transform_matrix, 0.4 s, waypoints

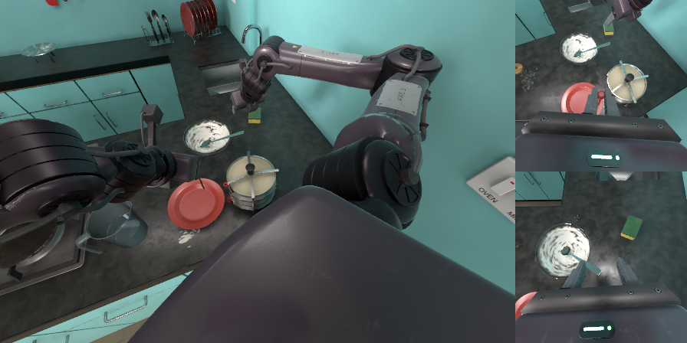R 512 -524 1090, 51 -25 -82, -44 -90 0, 57. L 397 -199 1184, 30 -61 -73, -90 -44 0, 11. Base. Head -53 55. Camera 99 -62 1549, 34 -46 -82, -80 -60 0
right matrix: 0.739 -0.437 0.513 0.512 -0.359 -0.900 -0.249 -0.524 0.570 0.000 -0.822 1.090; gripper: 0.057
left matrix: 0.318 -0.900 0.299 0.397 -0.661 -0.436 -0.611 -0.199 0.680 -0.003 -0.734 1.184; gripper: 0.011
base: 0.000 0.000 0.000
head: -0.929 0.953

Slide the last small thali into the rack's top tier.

right matrix: 0.738 -0.436 0.515 0.512 -0.359 -0.900 -0.248 -0.523 0.571 -0.001 -0.821 1.090; gripper: 0.060
left matrix: 0.198 -0.962 0.188 0.380 -0.706 -0.273 -0.654 -0.265 0.680 -0.003 -0.733 1.173; gripper: 0.000
head: -0.921 0.950
